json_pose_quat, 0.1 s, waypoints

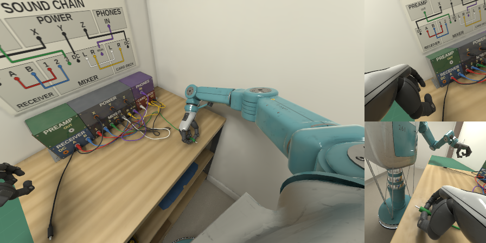R 434 -289 7, -53 -6 -85, -11 99 0, 0, tips 18 37 105, 19 57 107, 6 44 67. L 525 242 119, 38 -28 -88, -90 -32 -29, 12, tips 17 -28 107, 17 -66 108, 6 -44 74. Base. Head -33 45. Camera 150 -44 509, 59 -39 -71, -55 -84 0
{"right": {"position": [0.434, -0.289, 0.007], "rotation": [0.276, 0.052, -0.960, 0.017], "gripper": 0.000, "thumb": [0.018, 0.037, 0.105], "index": [0.019, 0.057, 0.107], "middle": [0.006, 0.044, 0.067]}, "left": {"position": [0.525, 0.242, 0.119], "rotation": [0.002, -0.774, 0.584, -0.245], "gripper": 0.012, "thumb": [0.017, -0.028, 0.107], "index": [0.017, -0.066, 0.108], "middle": [0.006, -0.044, 0.074]}, "base": [0.000, 0.000, 0.000], "head": [-0.577, 0.785]}

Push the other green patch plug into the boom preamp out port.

{"right": {"position": [0.435, -0.289, 0.029], "rotation": [0.277, 0.059, -0.959, 0.017], "gripper": 0.001, "thumb": [0.019, 0.048, 0.099], "index": [0.021, 0.045, 0.100], "middle": [0.006, 0.044, 0.062]}, "left": {"position": [0.525, 0.241, 0.119], "rotation": [0.003, -0.771, 0.589, -0.244], "thumb": [0.017, -0.027, 0.107]}, "head": [-0.579, 0.785]}
